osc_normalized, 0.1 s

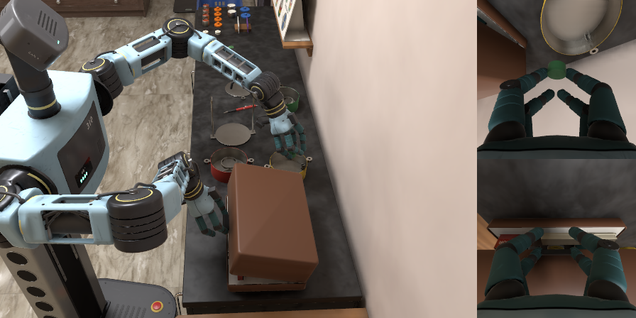R 414 35 89, 41 7 -91, -18 98 0, 36, tips 19 -26 131, 19 26 131, -19 29 132, -19 -30 132. L 607 302 139, 50 -19 -85, 36 93 0, 22, tips 18 19 131, 19 -19 132, -19 -10 129, -19 9 128. Base. Camera 577 -706 1013, -11 73 -68, 99 15 0

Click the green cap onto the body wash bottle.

[0.021, 0.000, 0.078, 0.008, -0.017, -0.006, 0.36, 0.000, 0.000, 0.000, 0.000, 0.000, 0.000, 0.000, 0.000, 0.000, 0.000, 0.000, 0.000, 0.003, 0.001, -0.002, 0.000, 0.000, 0.000, 0.88, 0.000, 0.000, 0.000, 0.000, 0.000, 0.000, 0.000, 0.000, 0.000, 0.000, 0.000, 0.000, 0.000, 0.000, 0.000]
